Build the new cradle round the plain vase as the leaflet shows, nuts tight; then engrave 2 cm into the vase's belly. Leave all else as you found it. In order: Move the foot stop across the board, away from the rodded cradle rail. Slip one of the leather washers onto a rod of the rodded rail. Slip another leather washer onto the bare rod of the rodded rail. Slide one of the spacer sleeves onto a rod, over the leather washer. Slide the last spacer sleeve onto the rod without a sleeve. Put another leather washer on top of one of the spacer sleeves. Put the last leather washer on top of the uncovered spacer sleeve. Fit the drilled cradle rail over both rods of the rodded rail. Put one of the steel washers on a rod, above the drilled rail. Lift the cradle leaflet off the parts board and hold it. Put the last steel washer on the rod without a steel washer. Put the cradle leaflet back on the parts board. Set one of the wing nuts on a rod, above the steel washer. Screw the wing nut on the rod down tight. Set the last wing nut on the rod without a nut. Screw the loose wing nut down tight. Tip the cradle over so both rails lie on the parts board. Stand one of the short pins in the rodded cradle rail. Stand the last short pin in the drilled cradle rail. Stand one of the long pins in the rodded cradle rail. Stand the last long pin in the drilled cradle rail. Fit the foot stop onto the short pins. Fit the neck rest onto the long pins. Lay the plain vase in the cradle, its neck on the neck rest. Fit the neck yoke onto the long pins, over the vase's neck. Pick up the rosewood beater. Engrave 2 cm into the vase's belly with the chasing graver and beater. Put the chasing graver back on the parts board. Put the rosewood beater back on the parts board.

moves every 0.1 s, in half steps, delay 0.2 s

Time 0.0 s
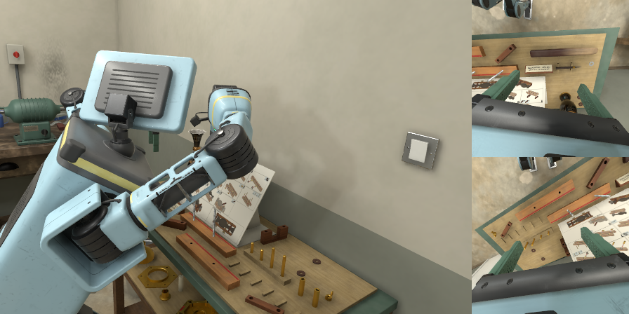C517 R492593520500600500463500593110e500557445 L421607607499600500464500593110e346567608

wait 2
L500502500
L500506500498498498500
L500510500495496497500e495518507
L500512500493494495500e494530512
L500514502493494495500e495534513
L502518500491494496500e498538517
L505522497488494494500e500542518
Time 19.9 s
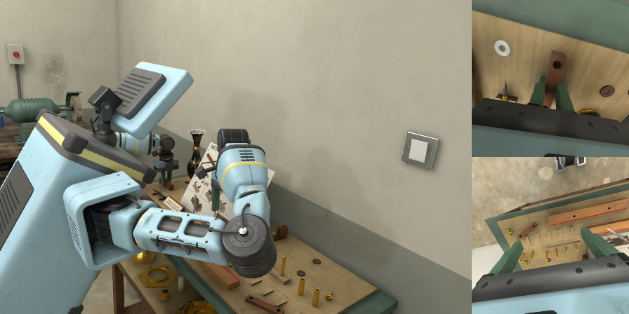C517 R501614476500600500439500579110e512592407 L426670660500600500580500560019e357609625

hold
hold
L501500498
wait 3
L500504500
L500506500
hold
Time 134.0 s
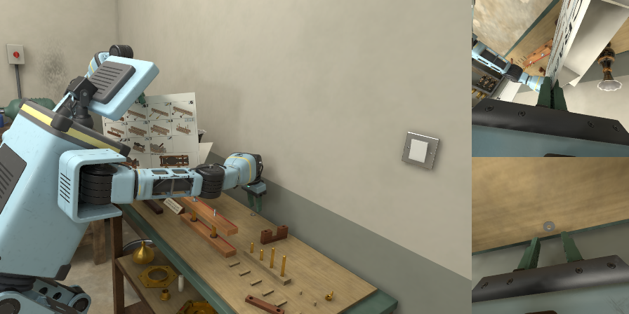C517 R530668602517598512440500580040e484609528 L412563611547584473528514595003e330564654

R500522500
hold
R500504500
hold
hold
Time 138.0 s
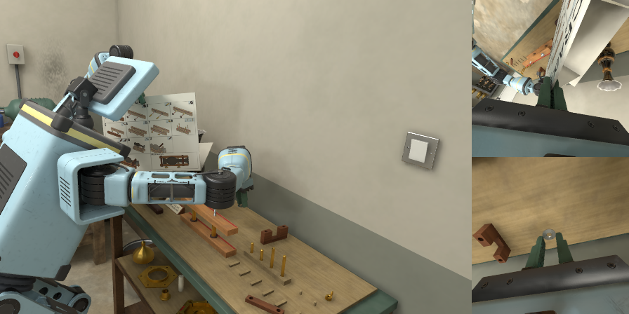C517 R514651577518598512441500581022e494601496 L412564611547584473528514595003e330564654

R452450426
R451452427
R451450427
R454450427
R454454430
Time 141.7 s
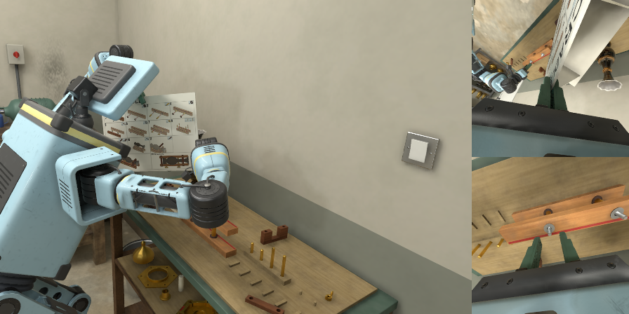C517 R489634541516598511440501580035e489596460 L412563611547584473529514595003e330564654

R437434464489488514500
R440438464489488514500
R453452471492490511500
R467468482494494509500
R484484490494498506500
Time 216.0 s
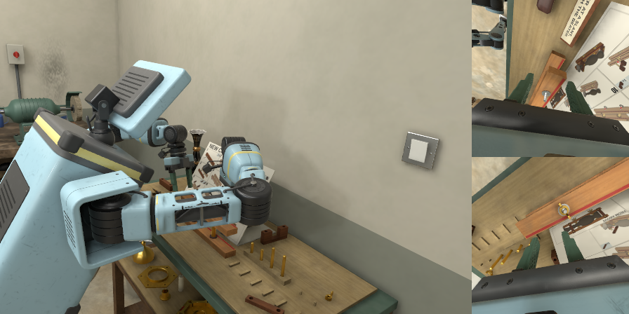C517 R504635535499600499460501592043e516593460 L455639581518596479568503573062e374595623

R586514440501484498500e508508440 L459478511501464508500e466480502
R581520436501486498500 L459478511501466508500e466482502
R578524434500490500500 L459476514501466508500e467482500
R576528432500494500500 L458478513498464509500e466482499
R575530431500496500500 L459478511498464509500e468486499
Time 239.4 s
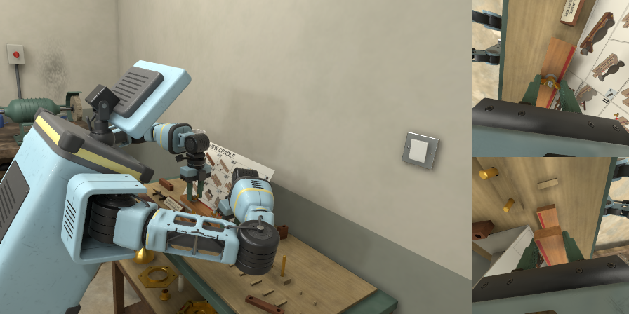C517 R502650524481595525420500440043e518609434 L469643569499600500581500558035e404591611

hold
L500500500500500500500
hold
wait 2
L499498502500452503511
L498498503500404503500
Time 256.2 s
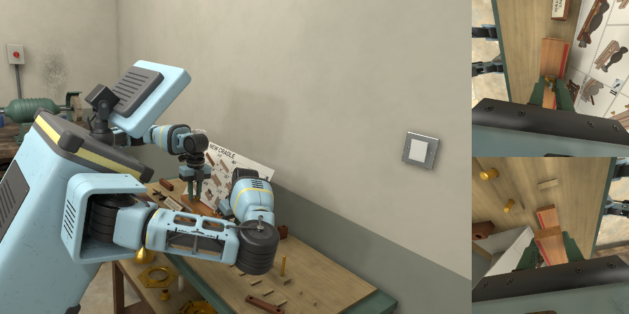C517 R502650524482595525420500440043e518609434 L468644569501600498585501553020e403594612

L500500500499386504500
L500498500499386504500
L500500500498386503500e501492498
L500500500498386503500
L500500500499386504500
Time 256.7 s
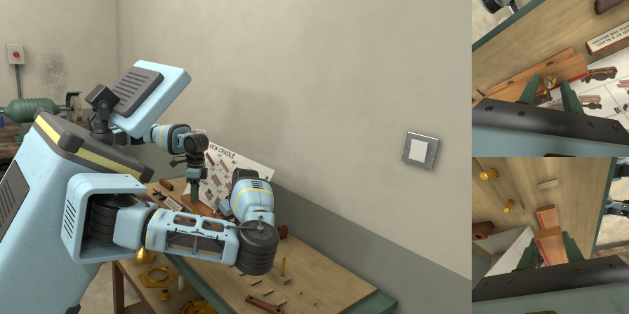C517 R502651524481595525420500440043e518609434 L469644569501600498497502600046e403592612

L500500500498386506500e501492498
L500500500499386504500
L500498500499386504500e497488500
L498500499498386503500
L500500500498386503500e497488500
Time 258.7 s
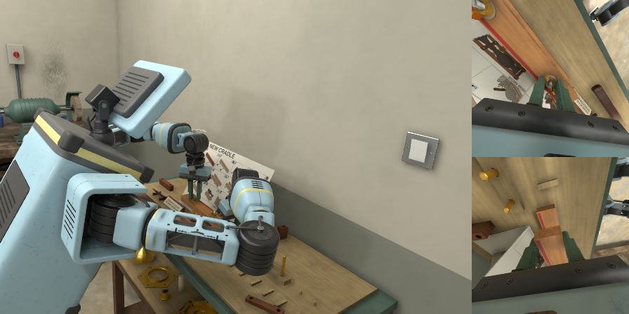C517 R502651524481595525420500440043e517609433 L469644569501600497407502537021e403589611

L500500500501606496500e500502500
L500500500501606496500
L499500502501606496500
L499502502502606497500
L499502502502606497500e499506502
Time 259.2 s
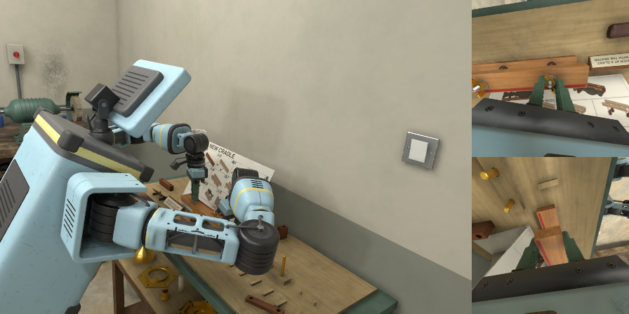C517 R502651524482595525420500440043e517609434 L469644569501600498480503598020e403591612

L498500499501606496500
L499500502501606496500e500500500
L499500502502606497500
L499500502502586497500
L499500502501544498500
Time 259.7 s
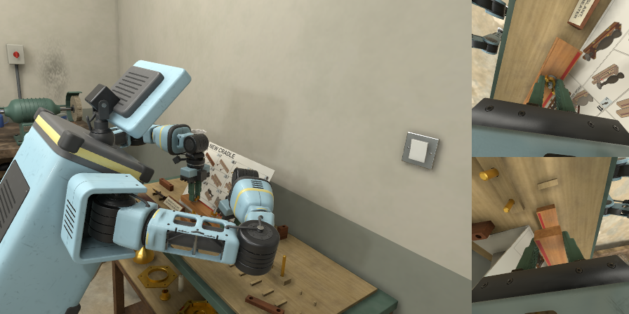C517 R502650524481595525420500440043e518609434 L469644569501600498571501570020e403593612

hold
L502500501
L502500501500500500500
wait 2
L500500500500454500525
L500500500499408502500e496492502
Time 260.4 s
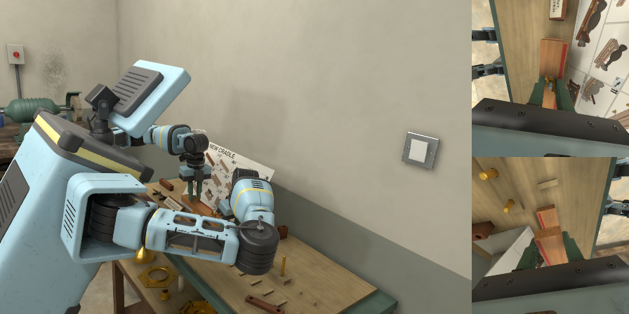C517 R502651524481595525420500440043e517609434 L469644569501600498589500546020e403594612

L500500500498390503500
L500500500499388504500
L500500500499388504500e501490498
L500500500499388504500
L500498500498388503500
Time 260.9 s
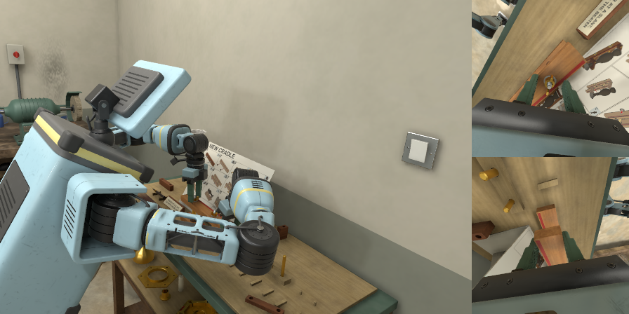C517 R502651524481595525420500440043e517609433 L469644569501600498533501594045e403593612

L498500499498388503500e501492498
L498500499499388504500
L500500500499388504500
L500500500498388503500e501492498
L500500500498388503500
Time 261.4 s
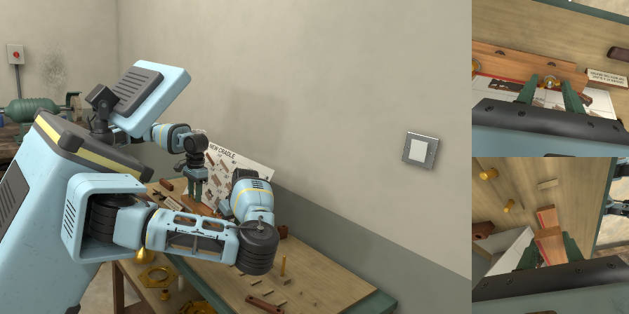C517 R502651524481595525420500440043e517609433 L469644569501600499434502576045e403591611

L498500499499390504500
L500500500499390504500e502488497
L500500500500388503500
L500498500500396503500
L498500499499434502500
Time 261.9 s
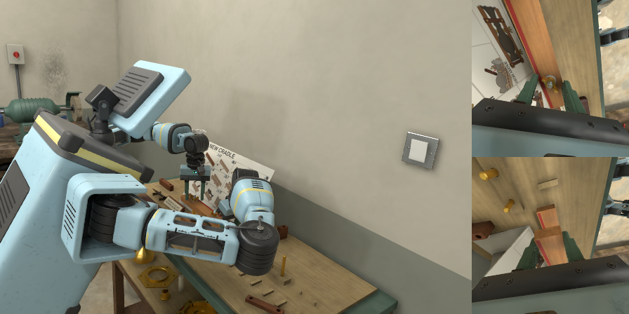C517 R502651524481595525420500440043e517609433 L469644569500600498402500482045e403589611

L500500500
hold
L500500500500500500500
hold
L500500500500500500460
L500500500500500500460
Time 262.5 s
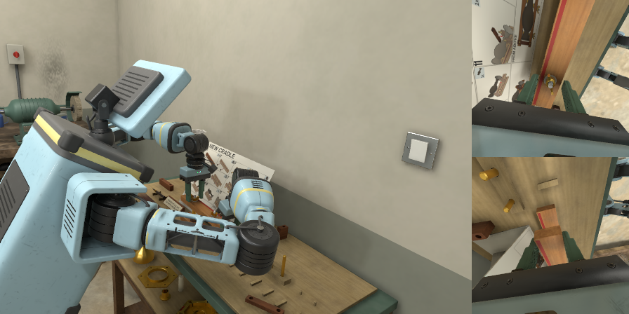C517 R502651524481595525420500440043e517609433 L469644569500600498423499436045e403588611

L500500500500500500460
L500500500500500500473
hold
hold
hold
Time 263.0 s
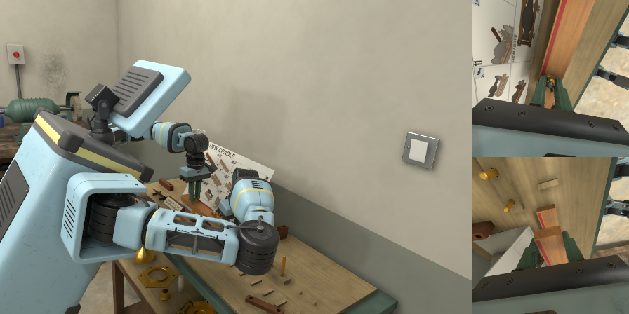C517 R502651524481595525420500440043e517609433 L469644569500600498423499436016e403588611

hold
L500500500500506500500
L500500500501534498500e500496500
L500500500500564497500
L500500500500578497500
L500500500500582497500
L500500500501582498500e500500500
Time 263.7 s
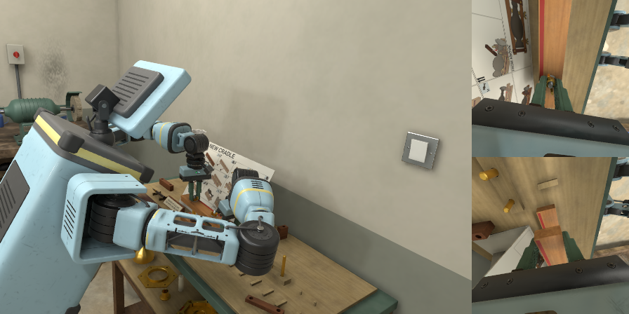C517 R502651524481595525420500440043e518609434 L469644569500600498407500464016e403588611

L500500500502580497500
L500500500501580496500
L500500500500582497500
L500500500500582497500
L498500499500580497500e500500500
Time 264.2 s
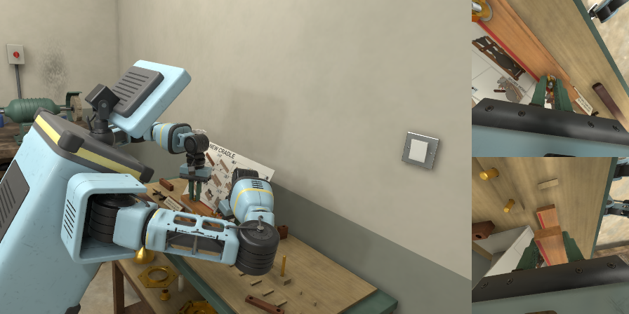C517 R502651524482595525420500440043e517609433 L469644569500600498407501538016e403589611

L498500499500580497500
L497500500500582497500
L499500502500582497500
L499500502500580497500
L499500502500580497500e500500500
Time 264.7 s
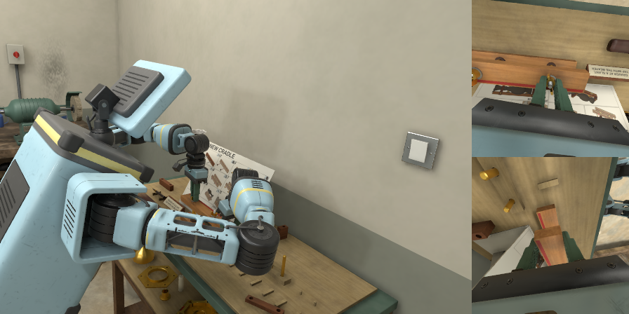C517 R502651524482595525420500440043e517609433 L469644569500600499459501591016e403591611

L499500502500582497500
L497500500501582496500
L499500502501580496500
L499500502501580498500
L499500502501580498500e500498500
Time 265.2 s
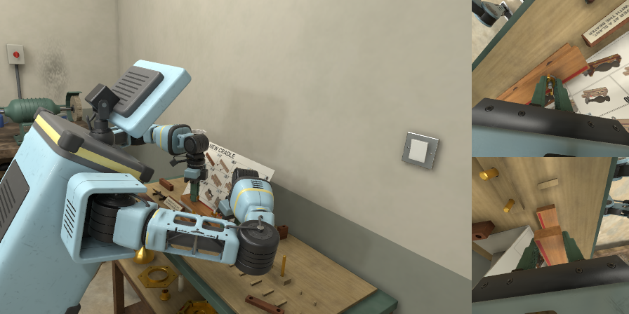C517 R502651524482595525420500440043e517609434 L469644569501600499533501594016e403593611

L499500502501582498500
L499500502501576498500
L499500502501546498500
L499500502501516498500
hold
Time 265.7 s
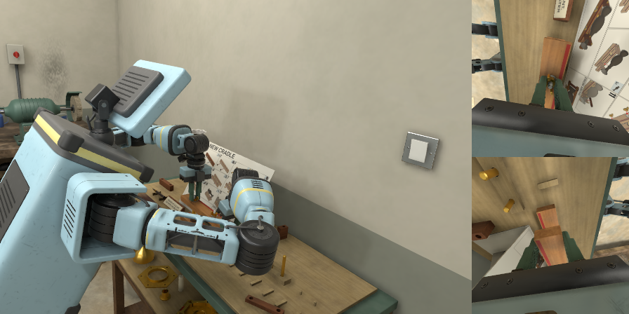C517 R502651524481595525420500440043e517609434 L469644569500600498587501550016e403594611

hold
L499500502500454500530
L499500502500406503500e496492502
L499500502499388504500
L500498500499388504500
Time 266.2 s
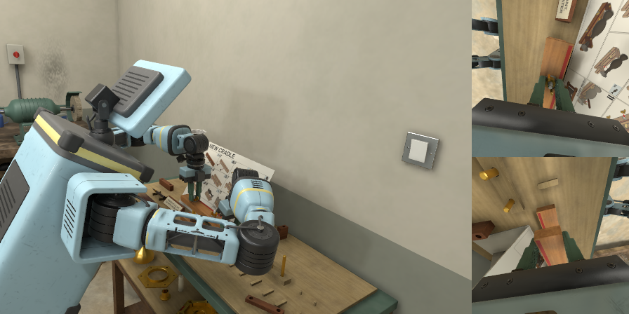C517 R502651524481595525420500440043e517609434 L468644569501600499576500565027e403594611

L500500500500388503500e501490498
L500500500500388503500
L500498500499388502500
L500500500498388503500e496494502
L500500500498388503500
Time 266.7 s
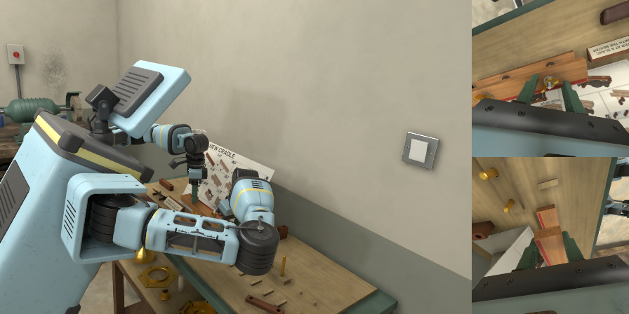C517 R502651524481595525420500440043e518609434 L468644569500600499481501598046e403592611

L500500500500388503500
L500498500500388503500e497490500
L500500500499388504500
L500500500498388503500e497490500
L498502499499388502500
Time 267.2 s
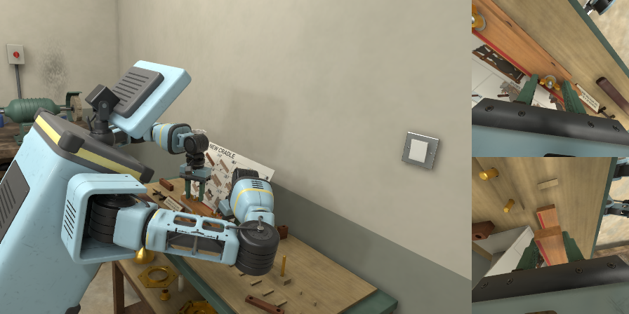C517 R502651524481595525420500440043e518609434 L468644569500600499405501532046e403590611

L500498500500388503500e498484499
L500500500499396504500
L500498500499436502500
L500500500500476500500
L500500500
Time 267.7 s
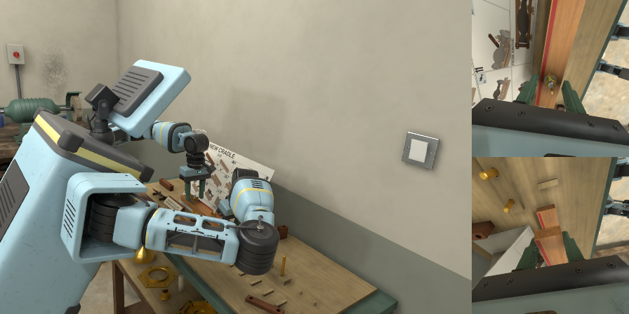C517 R502651524481595525420500440043e517609434 L468644569500600498421499439046e403587611

hold
L500500500500502500460
L500500500500500500460
L500500500500500500464
hold
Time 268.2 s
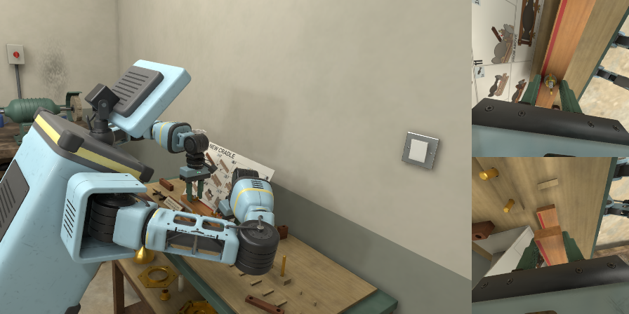C517 R502651524481595525420500440043e517609434 L468644569500600499423499436029e403587611

hold
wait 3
L500500500500504500500
L500500500500530500500
L500500500500556497500
L500500500500568497500
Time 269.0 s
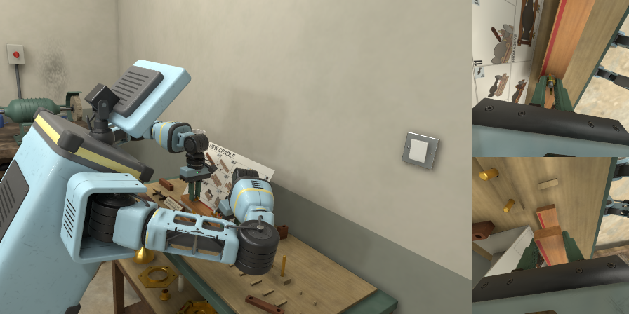C517 R502651524481595525420500440043e517609434 L468644569500600499423499437016e403587611

L500500500501570498500e499504502
L498500499501570498500
L498500499501570498500
L498500499501570498500e500500500
L498500499500570497500
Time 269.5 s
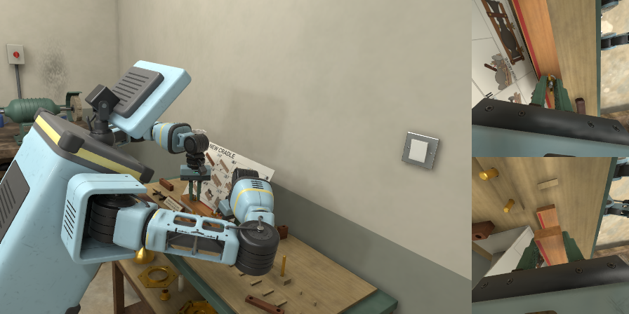C517 R502651524482595525420500440043e518609433 L469644569500600499400500491016e403589611

L498500499500570497500
L498500499501570498500
L498502499500570500500
L498502499500568500500e500500500
L497502500498556499500
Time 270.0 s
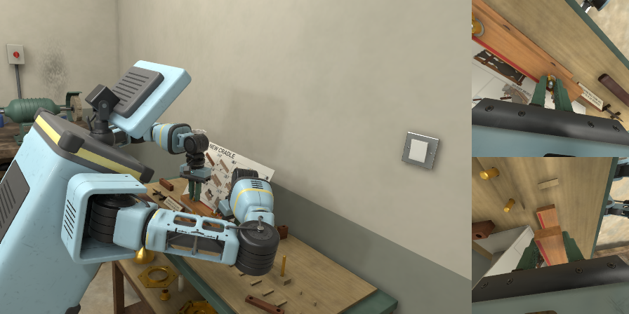C517 R502651524482595525420501440043e518609433 L469644569500600499416501554016e403591611

L497502500498542499500
L497500500500536500500
L497500500500534500500
L497500500500534500500
L497500500500536500500
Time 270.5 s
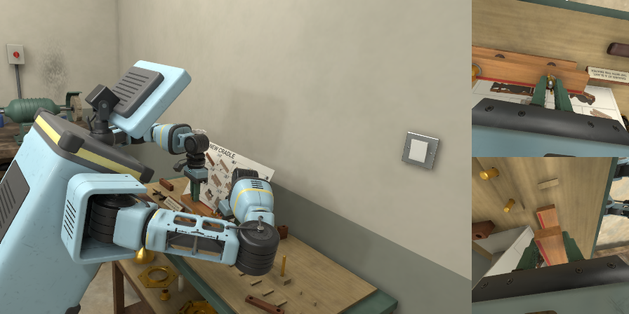C517 R502651524482595525420501440043e518609433 L469644569500600499451501587016e403591611

L497500500500536500500
L497500500500534500500
L497500500500534500500e496496502
L497500500500534500500
L497500500500534500500
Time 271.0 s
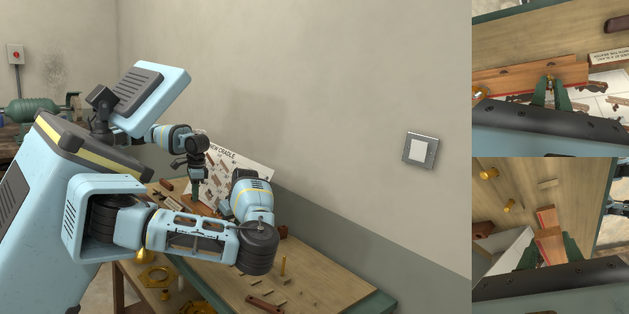C517 R502651524482595525420500440043e518609434 L469644569499600499481501598016e404592611

L497500500500534500500
L496500502500536500500
L496500502500536500500
L496500502500534500500
L496500502500534500500
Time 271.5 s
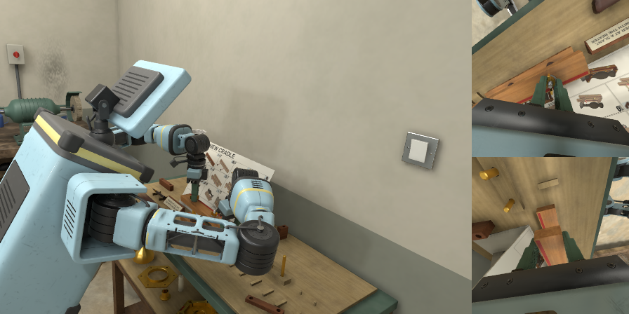C517 R502651524482595525420500440043e517609434 L469644569499600499514501599016e404593611

L496500502500536500500
L496500502500536500500e500498500
L496500502500534500500
L496500502500532500500
L496500502502520501500
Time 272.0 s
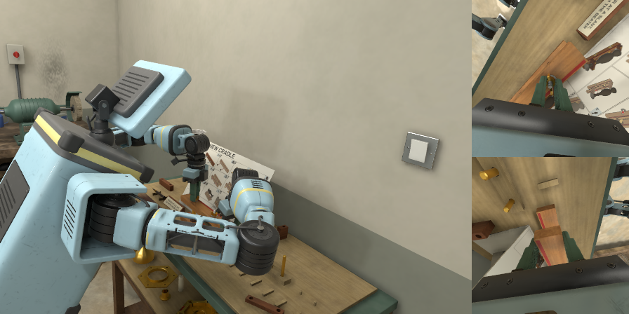C517 R502651524482595525420500440043e518609434 L469644569499600499545501589016e404593611

hold
hold
L500500500500500500500
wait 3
L497500500502454501530
L496500502500408503500
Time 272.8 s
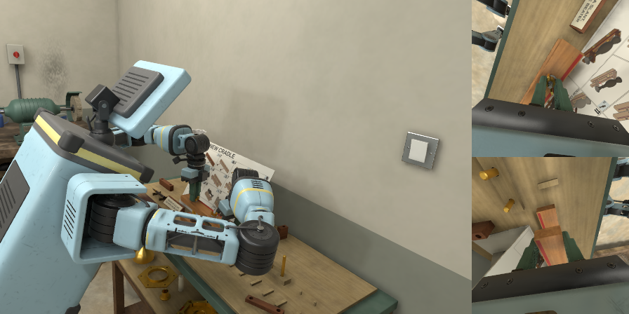C517 R502651524481595525420500440043e518609434 L469644569499600500558501581016e404593611

L498500503500390503500e496492502
L499500502500388503500
L500500500502388501500
L500500500502388501500e497490500
L500500500500388503500
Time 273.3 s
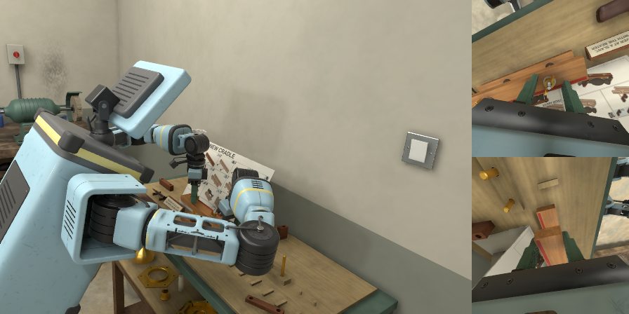C517 R502651524481595525420500440043e518609434 L468644569498600499487500599046e404592611

L500500500499388502500
L498502499499388502500e496492502
L500498500502388501500
L500498500500388503500
L500500500500388503500
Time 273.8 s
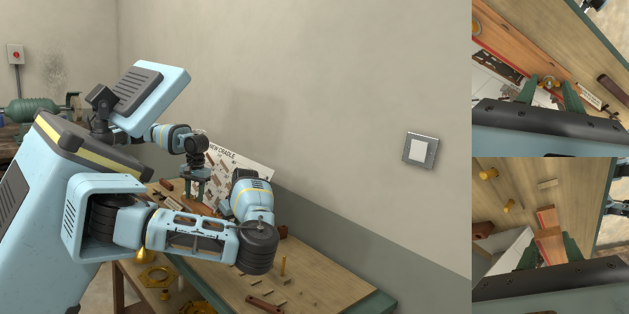C517 R502651524481595525420500440043e518609434 L468645569499600499408500538046e403591611

L500500500500388503500e497490500
L501500498502396501500e500478497
L501500496502428501500e498444489
L500500493499462502500e502406474
L500498493499478502500e502376454
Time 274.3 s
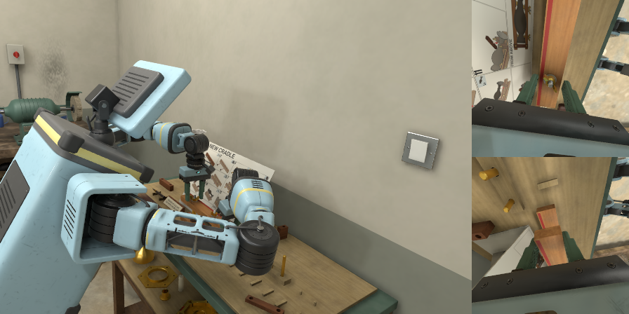C517 R502651524481595525420500440043e517609434 L468644569499600499420499441046e403587611

L502496501501480498500e503374440
L501498506501478498500e502406444
L500498503500480500500e505434451
L500500500500480500500e507446450
L501500498500480500500e507452450
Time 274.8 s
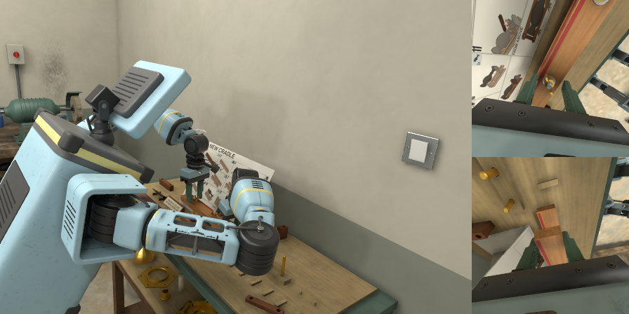C517 R502651524481595525420500440043e518609434 L468645569499600500439499421046e404560599

L500498500500480500500e508458453
L500500500500480500500e509466454
L500500500500482500500e509474462
hold
hold
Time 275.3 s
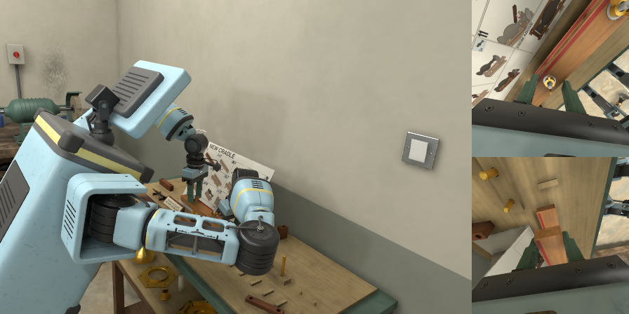C517 R502651524481595525420500440043e518609434 L468644569499600499456499410046e406547586

L500500500500500500500
hold
L500500500500500500460
L500500500500500500460
L500500500500500500460
L500500500500500500468
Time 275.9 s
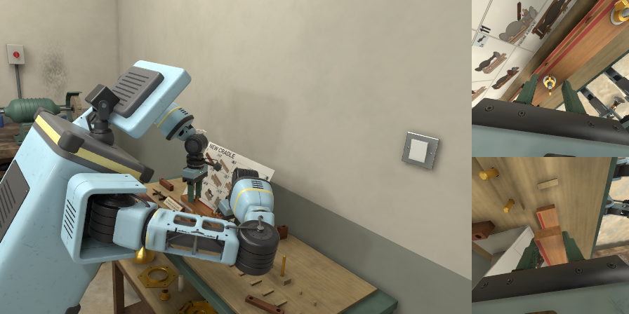C517 R502651524481595525420500440043e518609434 L468644569499600499460499408046e407546584

hold
hold
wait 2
L501500498500504500500
L502500497500514500500e499510512
L502500497500522500500e496518525
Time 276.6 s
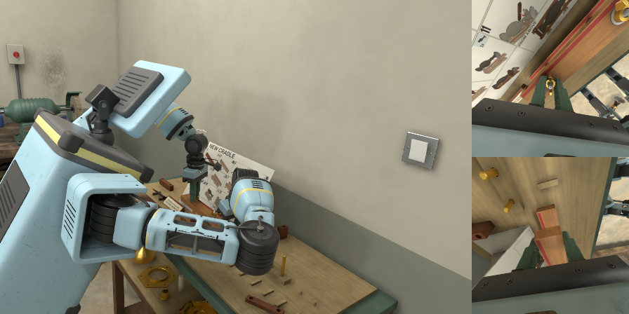C517 R502651524481595525420500440043e518609434 L468644569499600500460499409016e407546584

L502500497498526499500e495524534
L501500498498524499500e495522529
L501500498498514499500
hold
L501500498500502500500
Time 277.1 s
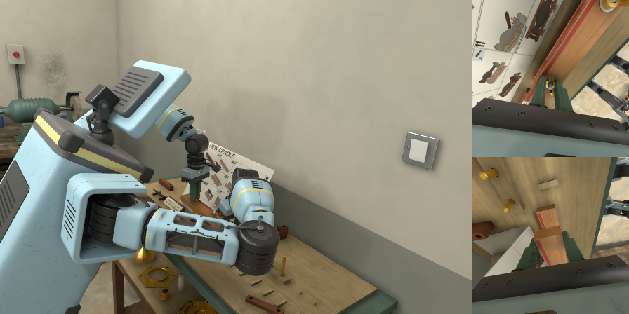C517 R502651524481595525420500440043e518609433 L468644569499600500443499418016e406550589

hold
L501500498500494500530
L500500497500468500500e506476469
L500500497499446502500e515448421
L503498500499454502500e515456424
L503498502500478500500
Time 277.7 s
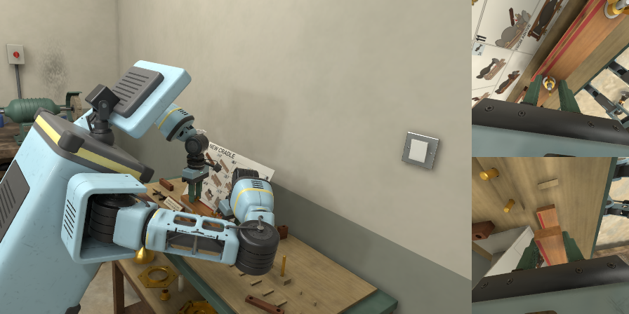C517 R502651524481595525420500440043e518609433 L468645569499600500456499410040e407548587

hold
L499500502
hold
hold
hold
L500500500500502497460
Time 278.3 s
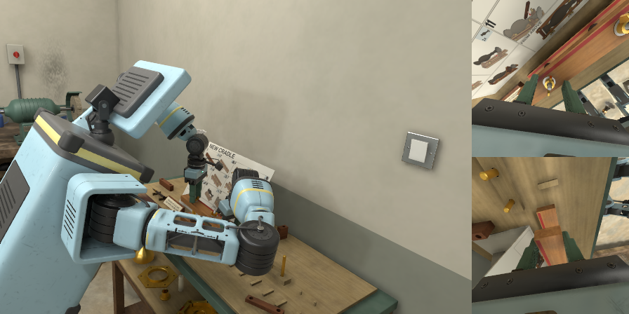C517 R502651524481595525420500440043e518609434 L469644569499600499471499404046e409543577

L500500500500502497460
L498498499501500498460
L498500499500502500468
L498502499500514500500
L498502499501528498500e495514526
L498502499501536498500e491522541
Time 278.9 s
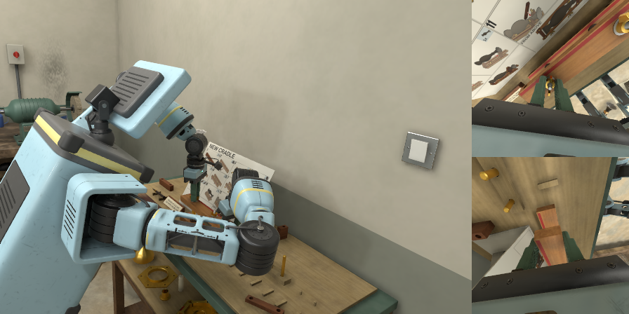C517 R502651524481595525420500440043e518609434 L469644569500600499468499405017e408543578

L498502499500538500500e492526544
L500502500500538500500e493528542
L499500502500538500500e493528540
L499500502500538500500e493530540
L499500502500538500500e494532538
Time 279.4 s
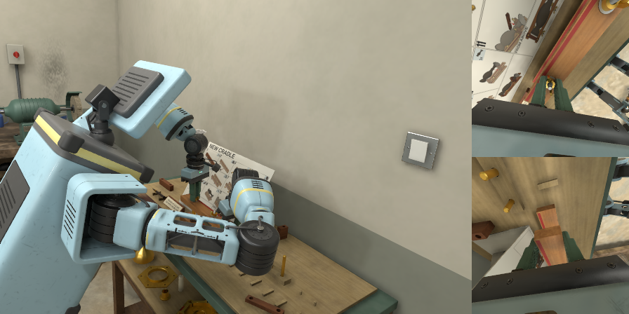C517 R502651524481595525420500440043e518609434 L468644569500600500442501419016e406548586

L499500502500538500500e493532535
L499500502500538500500e495534534
L499500502500538500500e496536532
L499500502500536500500e495536529
L499500502500536500500e495534526
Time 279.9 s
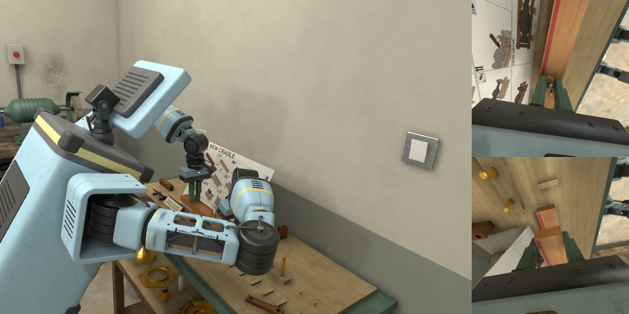C517 R502651524481595525420500440043e518609434 L468644569500600500417500444016e404556596

L499500502500538500500e496534525
L499500502500540500500
L499500502500538500500
L499500502500538500500
L500500503501538498500
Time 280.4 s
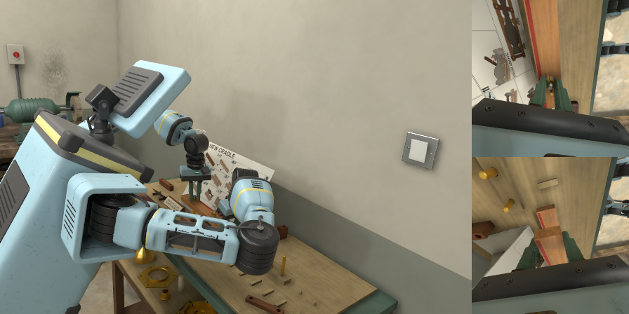C517 R502651524481595525420500440043e518609434 L468644569500600500403500475016e403564602

L500500503501538498500
L499500502500538500500
L499500502500540500500
L500500500501540498500e498504503
L500500500501538498500
